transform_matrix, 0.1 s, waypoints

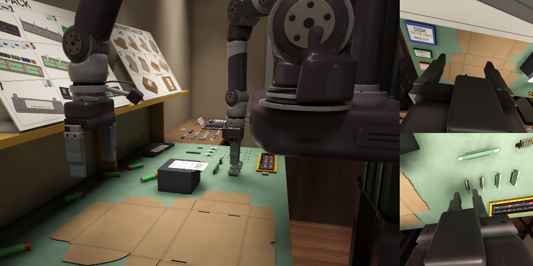R 238 -385 63, 0 1 -100, 1 -100 -1, 29. L 442 156 199, 0 0 -100, 0 -100 0, 94. Base. Camera 95 670 384, 24 -95 -21, -97 -25 1
right matrix: 1.000 0.009 0.002 0.238 0.009 -1.000 0.010 -0.385 0.002 -0.010 -1.000 0.063; gripper: 0.029
left matrix: 1.000 0.000 -0.001 0.442 0.000 -1.000 0.001 0.156 -0.001 -0.001 -1.000 0.199; gripper: 0.094
base: 0.000 0.000 0.000

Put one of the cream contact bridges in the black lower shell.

right matrix: 1.000 0.000 -0.001 0.238 0.000 -1.000 0.000 -0.393 -0.001 0.000 -1.000 0.055
left matrix: 1.000 0.000 -0.001 0.442 0.000 -1.000 0.000 0.157 -0.001 0.000 -1.000 0.199
